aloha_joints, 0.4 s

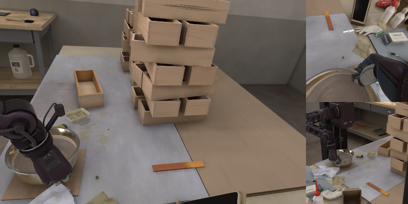R joints 109 79 -122 101 86 -59 83, 459 -361 68, -4 55 -83, 58 -67 -47, 0, tips 12 31 104, 17 41 105, 4 45 106, -11 42 103, -23 39 92. Torso joints 556. Camera 563 -776 512, 23 84 -50, 97 -21 10
[1.907, 1.384, -2.127, 1.768, 1.495, -1.028, 1.442, 0.00, 0.012, 0.031, 0.104, 0.017, 0.041, 0.105, 0.004, 0.045, 0.106, -0.011, 0.042, 0.103, -0.023, 0.039, 0.092, 0.556]

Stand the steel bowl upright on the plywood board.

[1.871, 1.383, -2.134, 1.746, 1.506, -0.994, 1.422, 0.00, 0.019, 0.062, 0.088, 0.016, 0.025, 0.097, 0.004, 0.032, 0.100, -0.010, 0.037, 0.101, -0.023, 0.039, 0.092, 0.557]
